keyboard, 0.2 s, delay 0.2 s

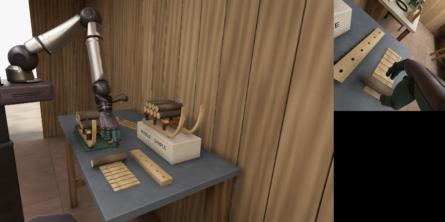R -224 361 836, -8 99 10, 55 13 -82, 46, tips 15 16 124, 24 77 125, 7 77 126, -10 40 66, -21 39 60. Base. Camera 465, 1 24 97, 100 -4 0

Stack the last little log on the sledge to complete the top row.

-
